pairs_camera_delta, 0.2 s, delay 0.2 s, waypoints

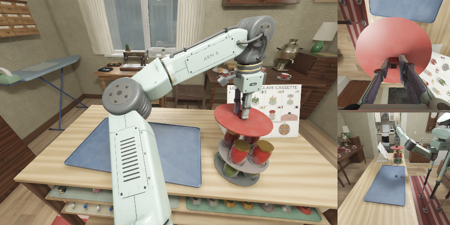R 264 -5 477, 20 81 54, 6 -56 82, 25. Base. Camera 564, 0 -82 -57

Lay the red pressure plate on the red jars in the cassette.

position x=+45 y=+22 z=-9 rotation rx=+0.1 ry=-0.4 rz=-0.2 grip=-25 | base forward=+0 left=+0 turn_left=+0.0
